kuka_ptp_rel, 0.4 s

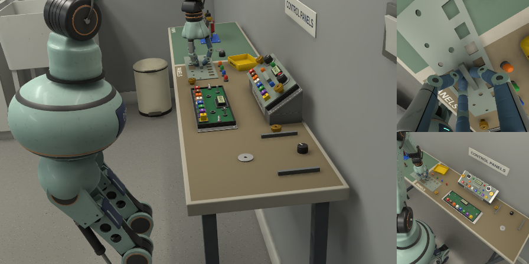R joints -41 32 112 -9 30 110, 328 307 19, 1 0 -100, 50 -87 0, 10, tips 0 -8 147, 17 12 147, -8 5 147. Torso joints 289. Base. Camera 231 -1361 542, 4 90 -43, 99 -8 -7

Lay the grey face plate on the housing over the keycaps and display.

PTP_REL {A1 -0.11, A2 -0.55, A3 0.13, A4 0.07, A5 0.40, A6 0.01}
SET_thumb({thumb_x 0.0, thumb_y 18.0, thumb_z -12.9})
SET_index({index_x -23.7, index_y -13.9, index_z -16.9})
SET_middle({middle_x 22.7, middle_y -12.2, middle_z -19.7})
